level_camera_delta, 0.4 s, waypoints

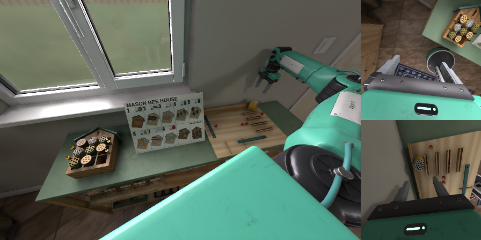R 530 448 683, 0 100 0, 23 0 -97, 62. L -653 212 65, 0 100 0, 88 0 48, 110. Base. Head -28 48. Camera 655, 0 74 67, 100 0 0

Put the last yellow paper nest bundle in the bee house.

R518588509501501499500 L500500500 B500500500
